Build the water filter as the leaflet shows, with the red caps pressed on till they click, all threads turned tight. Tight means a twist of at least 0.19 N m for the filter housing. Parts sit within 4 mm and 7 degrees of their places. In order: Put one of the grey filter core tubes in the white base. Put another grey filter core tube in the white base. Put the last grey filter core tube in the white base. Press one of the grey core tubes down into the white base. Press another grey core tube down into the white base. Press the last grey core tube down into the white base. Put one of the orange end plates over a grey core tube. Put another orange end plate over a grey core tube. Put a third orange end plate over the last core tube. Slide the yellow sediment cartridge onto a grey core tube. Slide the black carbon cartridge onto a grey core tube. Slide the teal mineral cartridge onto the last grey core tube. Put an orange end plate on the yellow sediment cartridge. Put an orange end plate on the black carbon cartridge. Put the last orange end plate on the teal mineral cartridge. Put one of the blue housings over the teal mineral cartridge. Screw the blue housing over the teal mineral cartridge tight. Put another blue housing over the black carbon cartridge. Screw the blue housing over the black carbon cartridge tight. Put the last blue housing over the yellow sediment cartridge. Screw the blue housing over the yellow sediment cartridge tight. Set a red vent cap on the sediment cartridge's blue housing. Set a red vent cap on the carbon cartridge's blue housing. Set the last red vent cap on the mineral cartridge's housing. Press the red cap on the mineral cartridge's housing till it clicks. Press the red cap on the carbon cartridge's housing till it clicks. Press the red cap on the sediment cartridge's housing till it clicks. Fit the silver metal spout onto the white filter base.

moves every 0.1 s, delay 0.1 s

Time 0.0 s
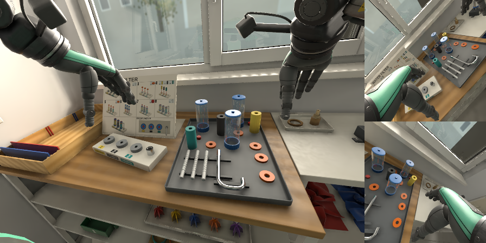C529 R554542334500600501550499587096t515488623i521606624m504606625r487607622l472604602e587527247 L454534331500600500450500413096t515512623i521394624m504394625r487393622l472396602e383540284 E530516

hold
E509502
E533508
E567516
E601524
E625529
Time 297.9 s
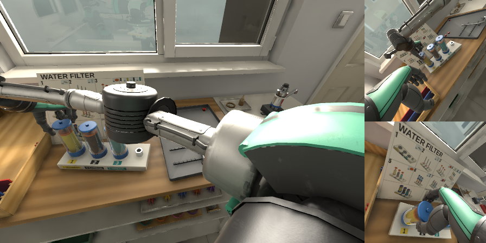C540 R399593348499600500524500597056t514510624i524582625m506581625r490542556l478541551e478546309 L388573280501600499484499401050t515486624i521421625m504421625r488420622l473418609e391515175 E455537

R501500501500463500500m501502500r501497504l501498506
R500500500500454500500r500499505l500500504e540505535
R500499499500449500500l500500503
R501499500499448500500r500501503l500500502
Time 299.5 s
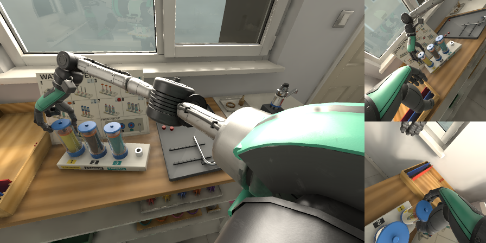C540 R399593348500600501412500452052t516512624i524580625m507579626r490540566l479540559e492549323 L388573280501600499484499401050t515486624i521421625m504421625r488420622l473418609e391515175 E455537

R500499499500491500500t500517498i499492499m500492498
R500499499t500518497i499490499m500491498r500500497l501501498
Rr500500497l501501498
Rl501501498
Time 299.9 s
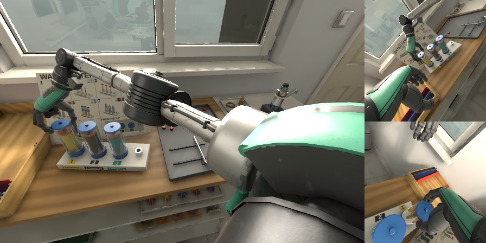C540 R399593348499600501420500440050t516514624i523579625m506578625r490540563l479540556e484544317 L388573280501600499484499401050t515486624i521421625m504421625r488420622l473418609e391515175 E455537

R500499500500504500500r500500497l500500498
R500499500500511500500
R501499500500517500500r500501497l500500498e532517526
R501499500500519500500
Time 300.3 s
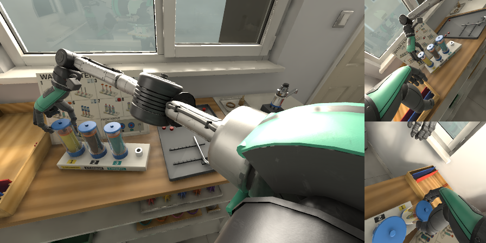C540 R399593348500600501416500445050t515514624i524578625m507578625r490540559l479540554e489547320 L388573280501600499484499401050t515486624i521421625m504421625r488420622l473418609e391515175 E455537

R501500500500519500500
R500499500499521501500r500501499l500501499
R500499500500532501500
R501500500500543500500
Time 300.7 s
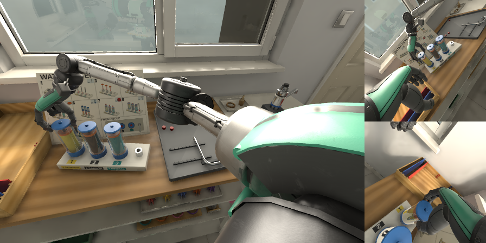C540 R399593348500600501405500470050t515514624i524578625m507578625r490541557l479541552e499551327 L388573280501600499484499401050t515486624i521421625m504421625r488420622l473418609e391515175 E455537

R501500499500549500500i499492499r499501499l500500499e518505508
R500500499499551500500
R500500500499553500500
R500500500500553500500
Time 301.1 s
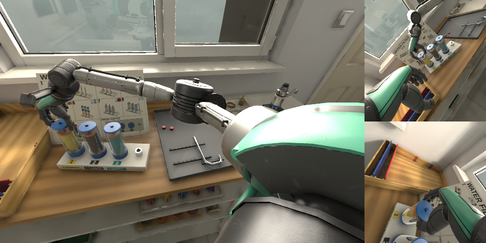C540 R399593348500600501406499533050t514514624i524578625m507579625r490542556l478542551e507553331 L388573280501600499484499401050t515486624i521421625m504421625r488420622l473418609e391515175 E455537

R499500500500553500500
R499500500500553500500
R499500500500553499500e459489474
R499500500500552499500t503515499i499494500m499493499
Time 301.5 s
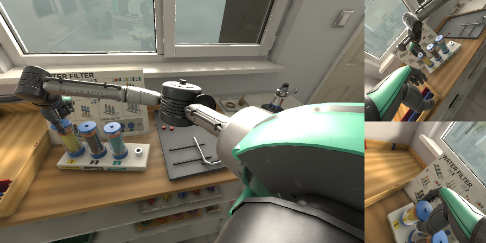C540 R399593348499600500453499588050t514514624i524578625m507578625r490542556l478541551e497553326 L388573280500600499484499401050t515486624i521421625m504421625r488420622l473418609e390515175 E455537

R500499500500545499500t501506500i500498500m500498500
R500500499500536499500t501500500i500501500m500501500
R500500499500530499500t501499500i500502500m501502500e466484463
R500500499500522499500t502499500i500503500m500502500
